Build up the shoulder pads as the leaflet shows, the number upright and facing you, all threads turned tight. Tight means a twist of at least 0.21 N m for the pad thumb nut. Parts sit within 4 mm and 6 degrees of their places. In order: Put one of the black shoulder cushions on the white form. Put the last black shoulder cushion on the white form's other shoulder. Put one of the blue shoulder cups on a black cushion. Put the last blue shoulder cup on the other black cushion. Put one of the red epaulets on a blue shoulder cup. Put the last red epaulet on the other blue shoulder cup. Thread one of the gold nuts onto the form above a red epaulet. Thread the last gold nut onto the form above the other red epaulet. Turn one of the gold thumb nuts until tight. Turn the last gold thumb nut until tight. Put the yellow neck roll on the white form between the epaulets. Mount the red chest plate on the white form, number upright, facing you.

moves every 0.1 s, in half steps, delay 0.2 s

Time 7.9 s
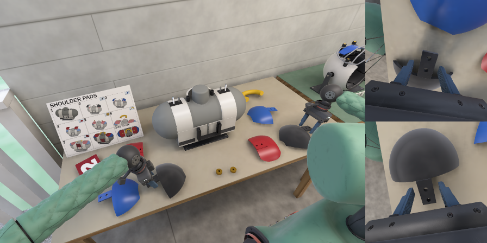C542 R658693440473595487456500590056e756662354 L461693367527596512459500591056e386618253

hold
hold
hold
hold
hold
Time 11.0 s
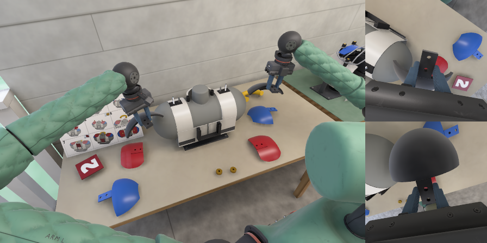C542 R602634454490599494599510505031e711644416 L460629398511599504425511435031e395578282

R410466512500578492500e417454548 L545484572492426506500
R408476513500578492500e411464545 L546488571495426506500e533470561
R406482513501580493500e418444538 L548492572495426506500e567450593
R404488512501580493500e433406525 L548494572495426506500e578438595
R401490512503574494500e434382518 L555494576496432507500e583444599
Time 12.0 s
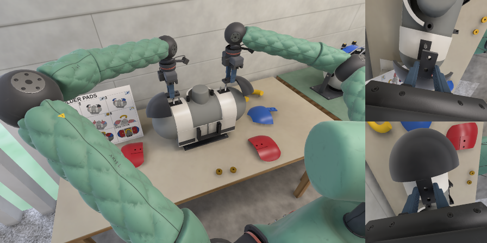C542 R553626462501600499534499406031e673602433 L485627438500600499532499405031e427550325

R497496497
R500496497
hold
hold
hold
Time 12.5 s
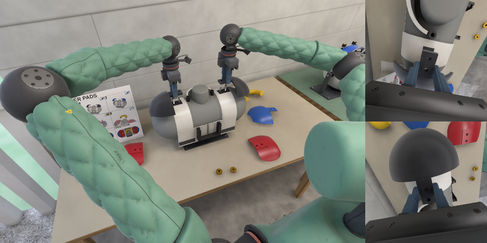C542 R550627462500600500533500406031e670600433 L487627440500600500533500406031e429550329

R501498499
R501498499
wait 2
R498504496 L497504497
R497512492 L494514497
R498520493 L496522496
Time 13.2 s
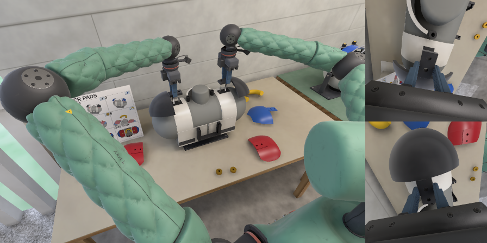C542 R550628463500600500533500406031e670600434 L487628440500600500533500406031e429550329

R500524497 L498524496
R501526499 L500526497
R500524497 L500528500
R500524497 L501526499
R500524497 L500524500
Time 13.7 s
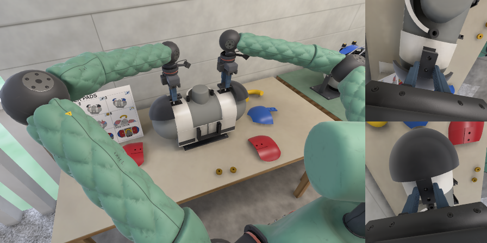C542 R550634462500600500533500406031e670603434 L486634440500600500533500406031e427553330

R500520497 L499518499e506510520
R500512497 L499512499e508506518
Le505508518
hold
hold
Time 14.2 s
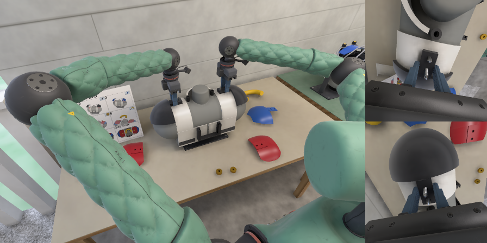C542 R550639462500600500533500406031e671606434 L486640440500600500533500406031e427554331

hold
R500498497500500500515 L499500499500500503515
hold
hold
hold
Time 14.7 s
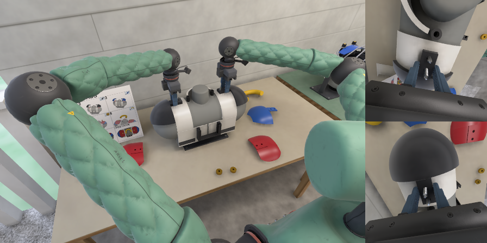C542 R550640462500600500533500406046e671606434 L486640440500600500533500406031e427554331

hold
hold
R503488497 L500486494
R501478499 L498468493
R517468502 L482460475501500499500
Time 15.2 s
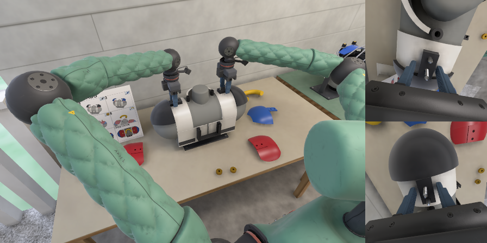C542 R550640462500600500533500406046e671606434 L486640440499600500533500406046e427553331

R544466511500500503500 L453462445500500497500
R570474519e552504483 L428480422501500496510e444518425
R583492526499502504500e566514479 L419500414503500494500e435528414
R589512528497502506510e570526478 L418520412501502493500e432542417
R587526530497502509500e570534475 L419534416501502493500e434554419
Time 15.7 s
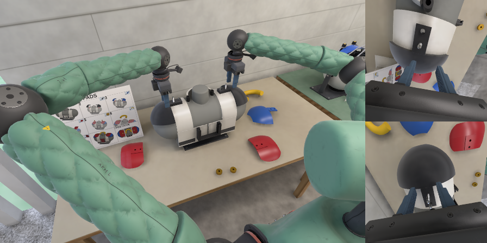C542 R560634465499600500533500406046e678604432 L475633428501600501533501406046e420553319

R583536528497502509500e564536475 L424540420501502493500e439558421
R583540528499502507500 L424542418501502493500e443562417
R583540526497502506500 L424542418501502493500e446568417
R581546524497502506500 L424548415501500493500e452572414
R579546524499502507500 L426548418500502494500
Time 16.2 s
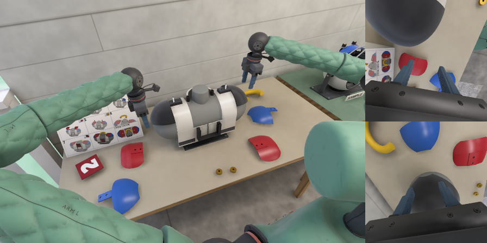C542 R585643474491600497531500405056e702613422 L452644404509600503531500405056e399570286

R580550523499502507500 L426548418500502494500
R579550521497502509500 L428546419501502493500
R579552521497502509500 L426546418501500493500e474586407
R576550519499502507500 L431548419503502494500e480598410
R574550517497502506500 L434546422503502494500e484616414
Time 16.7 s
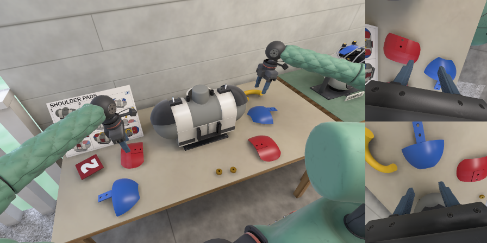C542 R603656480485599496530500404056e715620415 L435656385515599504530500405056e391588264

R574552517497502506500 L432546420501502493500e493614417
R576556519497502506500 L431548416500502494500
R574554517499502507500 L432548417501502496500
R571556515 L435550417501500496500
R558550511500500503500 L445546430
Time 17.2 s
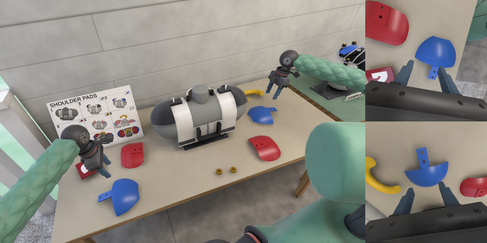C542 R622670485479598494528500404056e727626405 L417669363521598506528500404056e388618237

R536538506e505508494 L462538450
R519524504e499504501 L479526472
Re495500506 L493512488e499496501
R503500500 L498502496500502500500e496486507
Le496486510
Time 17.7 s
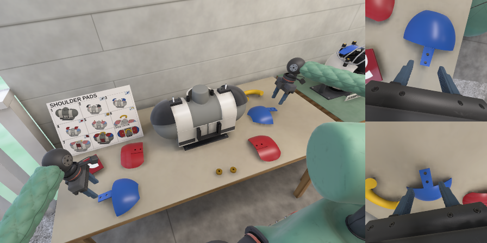C542 R633680487477597494528500404056e733629399 L406680350522597507528500404056e393634220

hold
hold
hold
R503496497 L503496500
hold
hold
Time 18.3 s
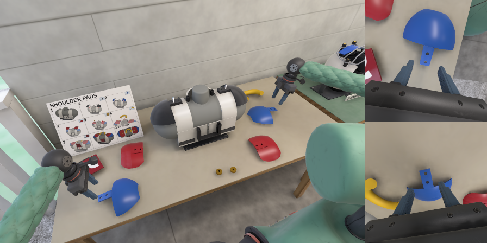C542 R633680487477597494528500404056e733629399 L406680350523597506528500404056e393633220

hold
R497516497 L507516498
R493536496 L511536500
R489554495499502501500 L516554501
R487560493 L517558502
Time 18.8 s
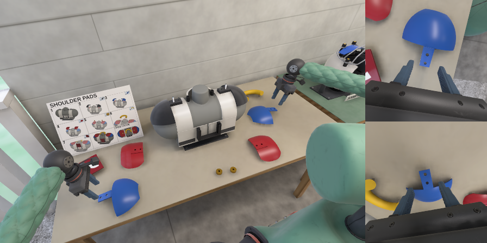C542 R632684487477597494528500404056e733630399 L407684350523597506528500404056e393633220

R491550495 L513548501
R494528497500500500500 L510530501
R497512497
L503502497
hold
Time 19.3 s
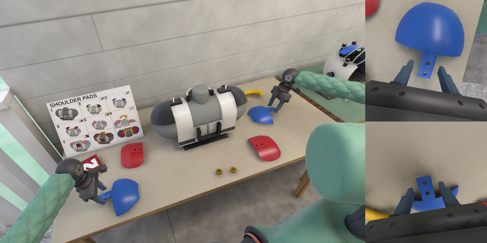C542 R630695486477597493527500404056e732634400 L410695351523597506528500404056e392632221

hold
R501496499500500500466 L500496500500500500466
hold
hold
hold
hold
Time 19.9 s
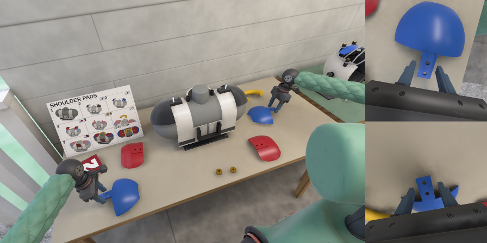C542 R630695486477597493527500404032e732634400 L409695351523597506528500404031e392632221

hold
R500494500500500500490 L503494500500500500490
R500478497 L504478501
R497456494501498501500e493486507 L509458505500502500500
R490426485504484501500e495476506 L526438525503512500500e487474540
R479404475508468500500 L545422548506524503500
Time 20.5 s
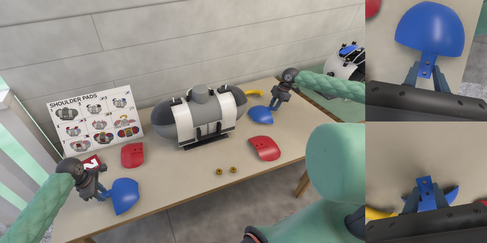C542 R629691486477597493527500404031e732633400 L410691351522597506527500404031e392631222

R474402473513448498500 L557422562509546505500
R471406476516432501500 L559424566512564508500
R471420476516424501500 L556432563514572508500
R468422476517424499500e477480522 L554434559514572508500
R462420473516424498500e474474525 L556430560514576508500
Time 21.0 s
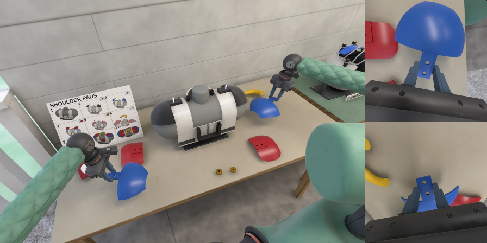C542 R623670480480598494564509424031e731628401 L422674365520598505490507401031e388622236

R462422476516424498500 L556432560512576508500
R457426476513424498500 L556434563512576508500
R454430479513424498500 L554436562512574508500e506438596
R448432479513424498500 L554436562510574507500
R443434479513422498500 L557434562509576508500
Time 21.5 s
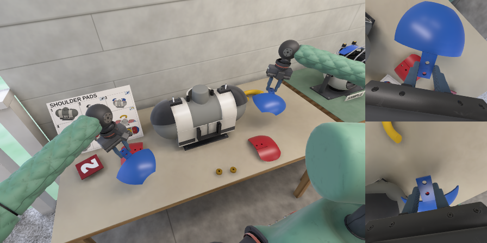C542 R613651474485599495598514484031e725622407 L436658381515599504429513431031e386608258

R437442482511424497500e438476546 L557440562507576507500
R433446484510424498500e436474545 L557442565507576507500
R429452483508424497500 L557442565507576507500
R427456484508422497500 L560444564507576507500e532452601
R423464486508422497500 L562448566504576507500e536454602
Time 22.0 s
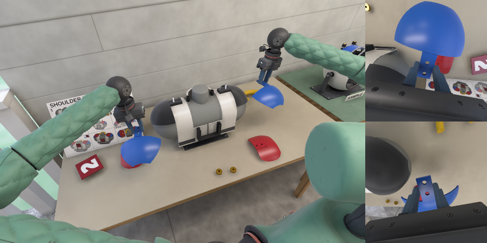C542 R597635470490599497584510553031e713616416 L450642399510599502401510494031e390594281

R422470487507424496500 L563450567504576507500e540462606
R417476486507424496500 L567456568504578507500e542474608
R417478486506424497500e422464534 L567460568503576506500e546476606
R417482483506422497500e422458528 L567466568503576506500e552478606
R419484484504424496500e416474531 L569470570503574506500e556482604
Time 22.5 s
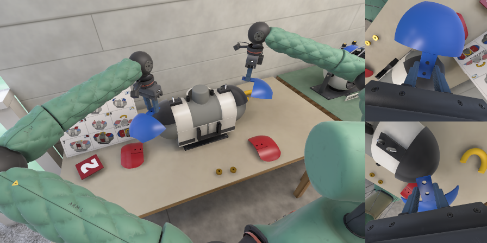C542 R573628466496600498522503598031e690608428 L469629419504600501425503566031e401581311

R409490480504430496500e406474530 L575480572500564506500e562488610
R408494485503444497500e410464523 L573492574499548504500e560496606
R425500487501466499500e426476518 L559504557500528503500e549504582
R447504486 L541508535e534508557
R474502490500498500500 L520504513e517512532
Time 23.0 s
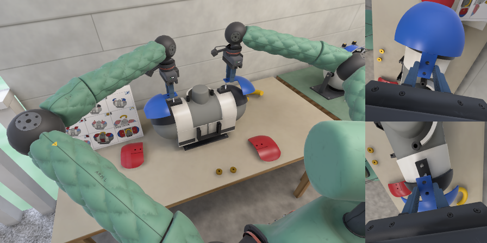C542 R551626463500600500468500595031e670599433 L486626438500600499466501594031e415577334

L509496503501500499500e508508518
L500496497
hold
hold
hold
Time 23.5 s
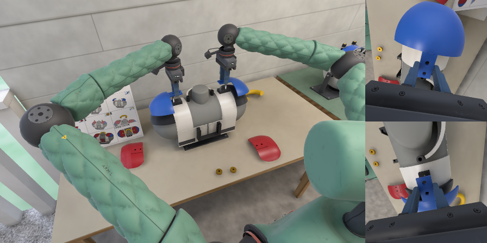C542 R547627461500600500467500594031e668599434 L489627440501600500467500594031e416578336

R501506499501500499500 L499504499500498503500
R501514499 L497512497
R501520499 L497518497500498503500
R503520500501498501500 L499522499500498500500
R504524498500498503500 L500524497
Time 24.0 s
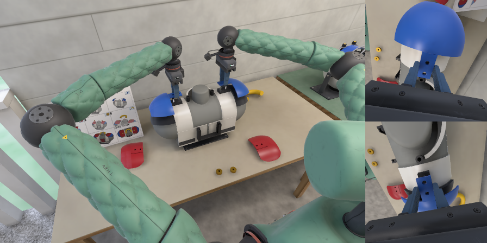C542 R547630462500600500467500594031e668600434 L488630440500600500466500594031e416579337

R503526500 L500524497501500499500
R501520499 L500518497
R501512499 L500512497
R503510500 L500508497500500500500
R501510499 L501508499e505506510
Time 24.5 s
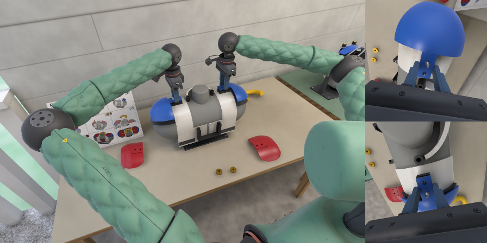C542 R548636462499600500466500594031e670604434 L488636440501600501466500594031e414582337

R497506497 L504504501
R493504496 L509502503
L509502503499500501500
R496502499499500499500 L507502501500500503500
R503502500501500496500 L501500499500500506500
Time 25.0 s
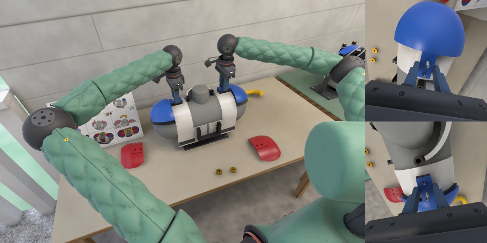C542 R547637462500600500466500594031e669604435 L488637440500600499465500594031e415581338

R507502501504500493500 L493500496499500507500
R509502503
R507498501501502499500 L496500496499500501500
R504498501499502501500 L498498496500500497500
R503498500499500504500 L500498497501500496500
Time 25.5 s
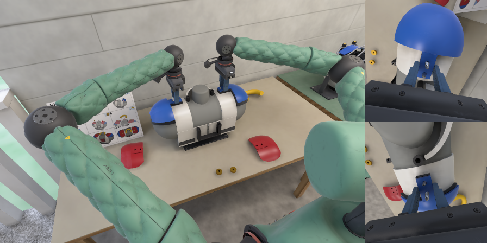C542 R548637462503600501466500594031e668604435 L488637440497600499466500594031e416581338

R503498500499500504500
hold
hold
R503500500500502500515 L500498497499500499515
hold
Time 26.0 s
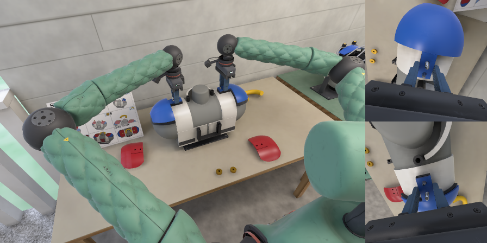C542 R548637462500600500466500594031e669604435 L488637440499600500466500594031e415582337

R503500500500500500500 L501498499500500500500
L501498499
hold
hold
R500484494e490494502 L500488497
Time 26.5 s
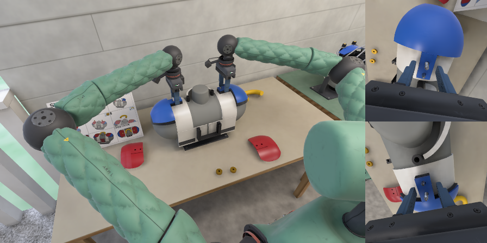C542 R548638462500600500466500594046e669605435 L487637440499600500466500594046e415582337

R500468494e489486500 L500474497
R513450480 L481464488
R534440452501502499500 L445464474500502500500e479500470
R553452429 L417480460499504501500e464508450
R566486414501504499500 L404502454500504503500e457522443
